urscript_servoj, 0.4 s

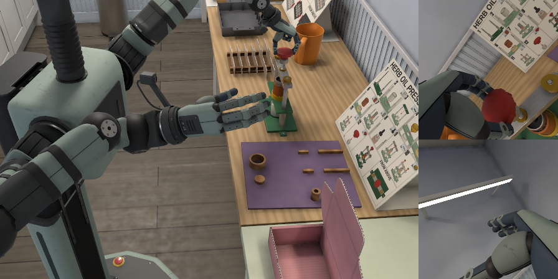R joints 143 61 73 140 36 62 31, 475 -135 604, 70 70 11, 61 -67 42, 81, tips 13 -10 103, 18 89 104, 3 90 105, -11 90 102. L joints 139 30 -57 79 -41 -13 -9, 462 616 273, 1 1 -100, -94 -34 -1, 46, tips 13 -8 105, 20 -67 105, 5 -66 105, -8 -36 47. Torso joints 785. Base. Camera 584 -730 1032, -21 73 -65, 96 27 -1
servoj([2.5002, 1.0566, 1.2675, 2.4522, 0.6324, 1.0859, 0.5398]) # right
rq_move(0) # right
set_thumb([0.013, -0.010, 0.103]) # right
set_index([0.018, 0.089, 0.104]) # right
set_middle([0.003, 0.090, 0.105]) # right
set_ring([-0.011, 0.090, 0.102]) # right
servoj([2.4315, 0.5255, -0.9912, 1.3804, -0.7103, -0.2343, -0.1604]) # left
rq_move(109) # left
set_thumb([0.013, -0.008, 0.105]) # left
set_index([0.020, -0.067, 0.105]) # left
set_middle([0.005, -0.066, 0.105]) # left
set_ring([-0.008, -0.036, 0.047]) # left
set_torso([0.785])
set_base([0.000, 0.000, 0.0000])

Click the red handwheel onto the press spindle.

servoj([2.4971, 1.0498, 1.2667, 2.4470, 0.6295, 1.0876, 0.5384]) # right
servoj([2.4057, 0.5406, -0.9735, 1.3723, -0.7023, -0.2180, -0.1643]) # left
rq_move(155) # left
set_thumb([0.015, -0.040, 0.097]) # left
set_index([0.018, -0.049, 0.101]) # left
set_middle([0.005, -0.051, 0.101]) # left
set_ring([-0.008, -0.035, 0.047]) # left
set_base([0.000, 0.000, 0.0005])
